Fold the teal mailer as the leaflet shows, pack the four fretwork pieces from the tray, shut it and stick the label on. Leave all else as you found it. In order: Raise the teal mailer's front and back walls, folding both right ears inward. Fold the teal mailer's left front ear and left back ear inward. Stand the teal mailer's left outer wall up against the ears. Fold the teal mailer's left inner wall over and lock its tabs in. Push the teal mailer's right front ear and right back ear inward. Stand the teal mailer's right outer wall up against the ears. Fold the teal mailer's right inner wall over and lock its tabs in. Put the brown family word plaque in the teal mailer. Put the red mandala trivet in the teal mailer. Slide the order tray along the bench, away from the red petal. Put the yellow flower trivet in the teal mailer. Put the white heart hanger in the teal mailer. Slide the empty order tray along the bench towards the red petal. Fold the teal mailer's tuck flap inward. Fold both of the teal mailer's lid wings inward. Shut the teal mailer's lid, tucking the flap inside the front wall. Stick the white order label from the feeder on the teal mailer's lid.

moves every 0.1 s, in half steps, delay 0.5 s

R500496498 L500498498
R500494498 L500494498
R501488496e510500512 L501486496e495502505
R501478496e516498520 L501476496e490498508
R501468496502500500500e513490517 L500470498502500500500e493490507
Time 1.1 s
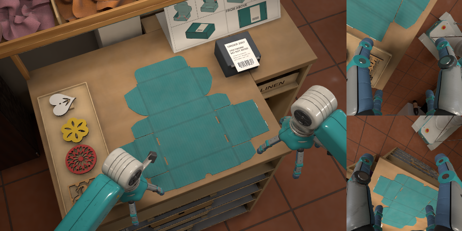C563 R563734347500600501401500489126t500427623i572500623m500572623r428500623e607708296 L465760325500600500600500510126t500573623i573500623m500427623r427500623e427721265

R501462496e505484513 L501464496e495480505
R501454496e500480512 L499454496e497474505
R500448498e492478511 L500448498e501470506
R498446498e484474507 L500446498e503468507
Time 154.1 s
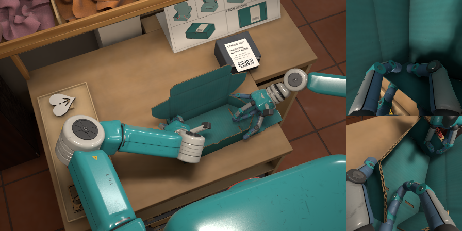C563 R539782392421552468463500593126t500434623i505500623m500580619r497500623e645734379 L489782383474575560586547478012t500515618i515500621m500490620r491500620e440706341

L501530503
L501532503t500497499i480500489m500516490r516500490
hold
hold
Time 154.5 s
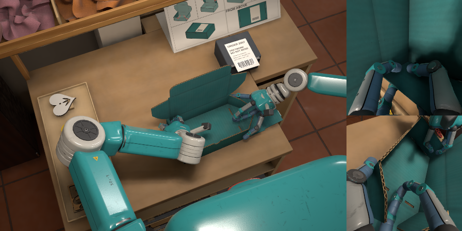C563 R539782392421552469463500593126t500434623i505500623m500580619r497500623e645734379 L489782383474575561586547479011t500515618i515500621m500491620r491500620e440707341

L501538503
L501546503
L502542501
R499500504 L499500504500500500500
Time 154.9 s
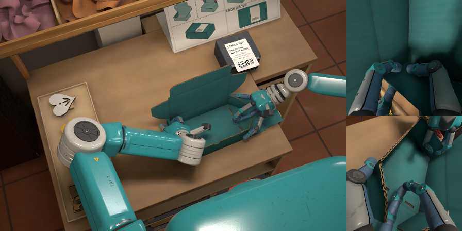C563 R539782392420552469463500593126t500434623i505500623m500580619r497500623e645734379 L489783383474574562585548479011t500515618i515500621m500491620r491500620e440707341

hold
hold
hold
hold
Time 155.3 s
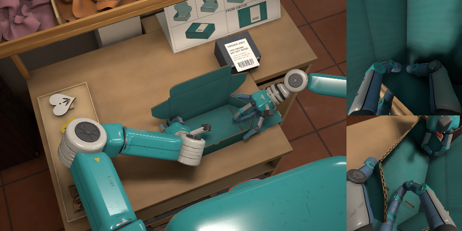C563 R539782392420552469464500593126t500434623i505500623m500580619r497500623e645734379 L488784383474574562585548479011t500515618i515500621m500491620r491500619e440708341

L501504498
L501508496498500499500t500499500i483500491m500513492r514500492
L501514496496500499500i485500492m500512493r512500493
L504520495495500496500t500501500i487500493m500510494r510500494
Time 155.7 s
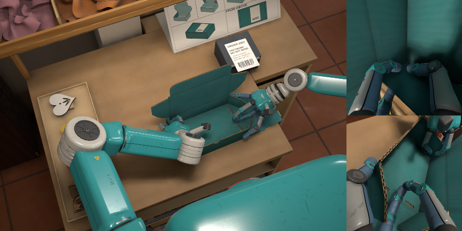C563 R539782392420552469464500593126t500434623i505500623m500580619r497500623e645734379 L488784384474574562585548479011t500515618i515500622m500491620r491500620e440708341

L504526495493500495500t500501501i487500494m500509495r509500495
Lt500502501i488500494r509500496
Li488500495m500508496r508500497
Lr507500497
Lm500507497
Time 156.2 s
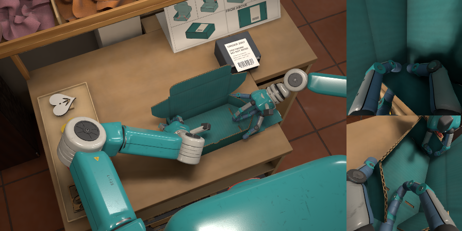C563 R539782392420552469464500593126t500434623i505500623m500581619r497500623e645734379 L488784384474575561585547478012t500516619i516500622m500491620r491500620e440708341

L506518496i488500495
L506524496
L504530495r506500497
L503530497
L505526498i488500495m500506497
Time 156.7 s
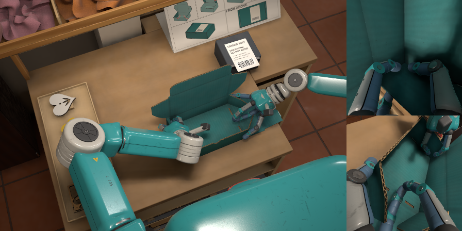C563 R539782392420552469464500593126t500434623i505500623m500581619r497500623e645734379 L488785384475576560586546477014t500518620i517500622m500491620r492500620e439708340

hold
hold
L505528498
L505534498
L505536498t500501501
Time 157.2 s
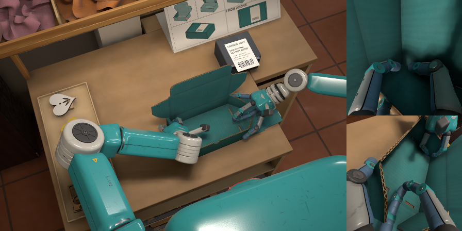C563 R539782392420552469464500593126t500435623i505500623m500581619r497500623e645734379 L488787383477577560586544476013t500518620i517500622m500492620r492500619e439709340

Lt500501501
R501500503500500500500 L499498502500500500500
hold
Li489500495
R501498498
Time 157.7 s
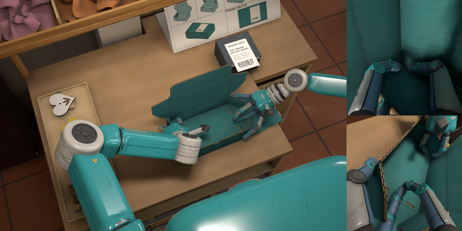C563 R539782392420552469464500593126t500435623i505500623m500581619r497500623e645734379 L488787383478577560586544475013t500518619i517500622m500492620r492500619e438709340

hold
L501502498501498509500
L503500497502496518500
L505500498502496524500
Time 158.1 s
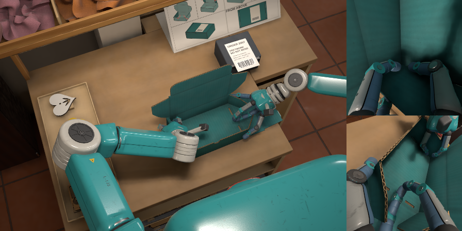C563 R539782393420552469464500593126t500435623i505500623m500581619r497500623e645734379 L488787384479578559587543474014t500519620i517500622m500491620r491500620e438709339

L505502498501494528500t500499500m500505497
L504502499502492526500r505500498
Lt500499500i489500495m500506497
hold
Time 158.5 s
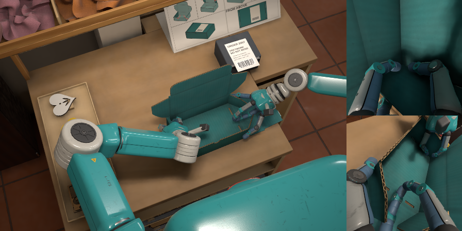C563 R539782393420552469464500593126t500435623i505500623m500581619r497500623e645734379 L488787384476577559585546474014t500519620i517500622m500492620r491500620e440709341

hold
L499514502
L499520502
L499520502
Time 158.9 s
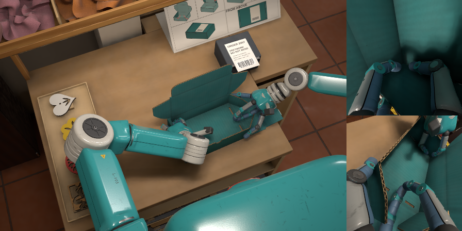C563 R540782393421552468463500593126t500435623i505500623m500581619r497500623e645734379 L489786383469574559578556472015t500520620i516500622m500492620r492500620e444708343

hold
L499520502
hold
Li492500496m500504497r504500498
L502516501i497500499m500502499r501500499
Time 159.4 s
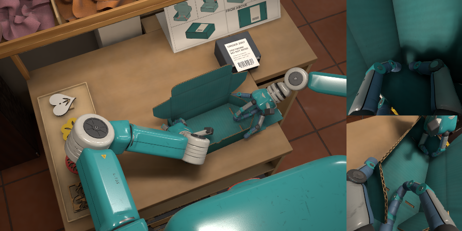C563 R540782393421552468463500593126t500435623i505500623m500581619r497500623e645734379 L489786383469574559579555472015t500520620i516500622m500492620r492500620e444708343

L504514501t500501500i501500500m500499500r499500500
L506512502t500502500i502500500m500498500r498500500
L506508502t500504500i503500500m500496500r497500500
L506506502505488510500t500505501i504500500m500496500r495500500
L506502502502488507500t500517503i517500501m500476502r479500503
L504500501501488503500t500527503i527500500m500472502r473500503
L504498501501490503500t500532503i530500500m500477502r477500502
L506496502500490500500t500535503i532500501r486500501
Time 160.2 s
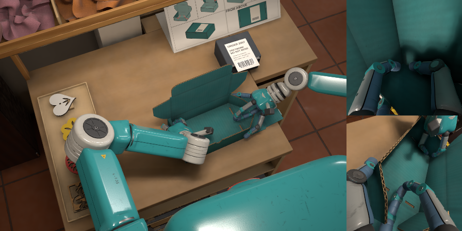C563 R540782393421552468463500593126t500435623i505500623m500581619r497500623e645734379 L489786383469574559578555472018t500521619i518500622m500490620r491500620e444708343

L506496502498492499500t500537502i532500501
L502498501495494496500t500536501i530500501
L502500501494496494500t500536499i528500500
L498502499493496495500t500533498i523500500r499500500
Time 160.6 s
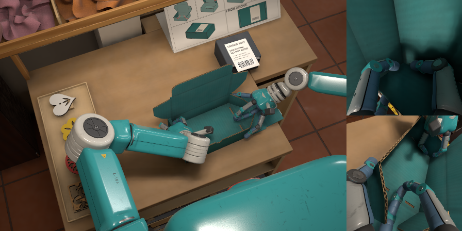C563 R540782393421552468463500593126t500435623i505500623m500581619r497500623e645734379 L489786383468575559580554473044t500526619i523500620m500468623r470500623e444708343

L498502499491496495500t500506502i501500502m500505499r505500499
L498500499490496492500t500491500i485500500m500514497r515500496
L498498499490498492500t500478497i472500495m500526492r526500492
L496496501493498495500t500472493i466500489m500530488r530500488
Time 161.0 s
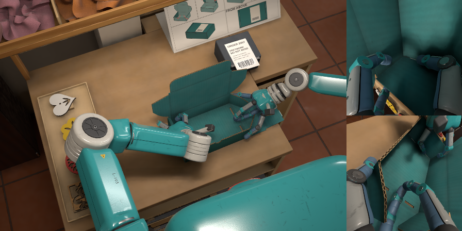C563 R540783393420552469464500593126t500434623i505500623m500583618r497500623e645734379 L490783383470577557582551474067t500541621i541500621m500461623r461500623e443707342

Lt500503501i509500502m500486503r486500503
Lt500514504i521500506m500475507r475500507
Lt500516504i525500506m500471506r471500506
Lt500508501i511500502m500489502r488500502
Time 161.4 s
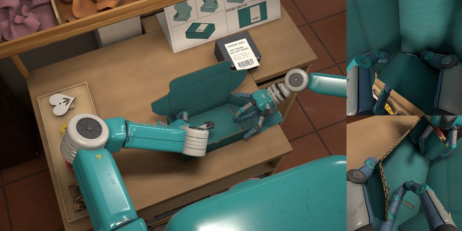C563 R539782393420552469464500593126t500435623i505500623m500581619r497500623e645734379 L490783382473582551585545473059t500541623i536500622m500469621r470500621e441706341

Lt500504500i507500501m500498500r497500500
Rt500504501i499500500m500501500r501500500 Lr502500500
Rt500500499i499500500m500506496r501500500 Lt500501500i506500500
Rt500499500i499500500r501500500 Lt500499500
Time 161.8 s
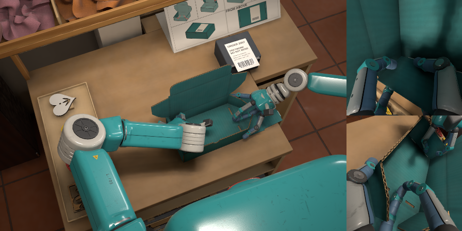C563 R539782393420552469464500593126t500435623i505500623m500581619r497500623e645734379 L490783382474583549586543472059t500538623i534500623m500465623r466500623e440705341

Rt500500501m500503498r501500499 L501498498i502500500
Rt500502501m500498501 Lt500498500i498500500m500501500
Rm500494504 Lt500497499
Rt500501500m500494504
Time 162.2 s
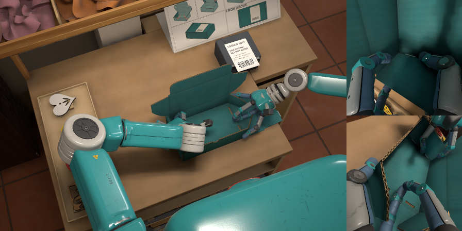C563 R539783393420552470464500593126t500436623i506500624m500584617r496500624e645734379 L490783382474583549586543472070t500543624i539500624m500459624r460500623e440705341

Rm500498502
Rt500499500 Lt500498500i499500500
Rm500501500
Rm500500499 Lt500498500
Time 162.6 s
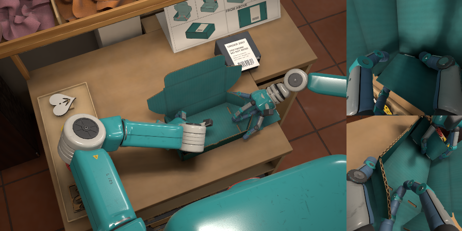C563 R539783393421552469464500593126t500435623i507500624m500588614r496500624e645734379 L490783382474583549586543472069t500542624i542500623m500460624r460500624e441705341

Rm500501499 Lm500501499r500500499
Rm500501499 Lt500498500
Lt500499500i495500500
L500496500502500501500t500501500
L500496500504502501500i495500499m500500501
L500496500506502500500i494500499
L497496501i495500500
